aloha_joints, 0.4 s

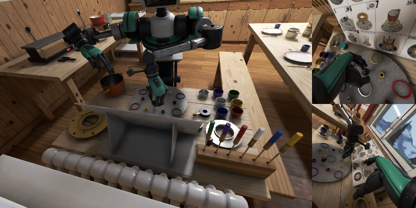R joints 79 76 -42 107 113 -64 -29, 545 -250 945, 14 21 -97, 55 79 25, 96, tips 15 -12 123, 23 106 124, 6 106 125, -10 40 67, -21 39 60. L joints 111 12 -96 81 76 -92 113, 579 -24 786, -21 -23 -95, -68 -66 31, 29, tips 15 -25 124, 24 -69 125, 7 -69 125, -10 -41 66, -22 -39 59. Torso joints 118. Base. Camera 1123 77 1261, -73 -12 -67, -10 99 -7
[1.930, 0.215, -1.675, 1.407, 1.324, -1.599, 1.975, 0.30, 0.015, -0.025, 0.124, 0.024, -0.069, 0.125, 0.007, -0.069, 0.125, -0.010, -0.041, 0.066, -0.022, -0.039, 0.059, 1.373, 1.324, -0.738, 1.861, 1.969, -1.124, -0.498, 1.00, 0.015, -0.012, 0.123, 0.023, 0.106, 0.124, 0.006, 0.106, 0.125, -0.010, 0.040, 0.067, -0.021, 0.039, 0.060, 0.118, 0.000, 0.000, 0.000]

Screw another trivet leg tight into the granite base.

[1.901, 0.113, -1.637, 1.252, 1.421, -1.789, 2.555, 0.25, 0.015, -0.029, 0.124, 0.023, -0.067, 0.126, 0.007, -0.065, 0.125, -0.010, -0.041, 0.066, -0.021, -0.039, 0.059, 1.376, 1.324, -0.736, 1.862, 1.970, -1.126, -0.496, 1.00, 0.015, -0.012, 0.123, 0.023, 0.106, 0.124, 0.006, 0.106, 0.125, -0.010, 0.040, 0.066, -0.021, 0.039, 0.060, 0.117, 0.000, 0.000, 0.000]
